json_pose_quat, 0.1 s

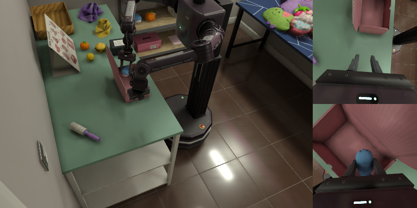R 504 -74 878, 23 29 -93, 77 -63 0, 49. L 555 296 991, -9 -39 -91, -100 0 9, 34. Base. Camera 878 1194 2015, -29 -60 -75, -92 40 4
{"right": {"position": [0.504, -0.074, 0.878], "rotation": [0.083, -0.887, -0.421, -0.171], "gripper": 0.049}, "left": {"position": [0.555, 0.296, 0.991], "rotation": [0.175, 0.698, -0.686, 0.110], "gripper": 0.034}, "base": [0.000, 0.000, 0.000]}

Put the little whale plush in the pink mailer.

{"right": {"position": [0.503, -0.074, 0.866]}, "left": {"position": [0.554, 0.296, 0.991], "rotation": [0.174, 0.698, -0.686, 0.110]}}
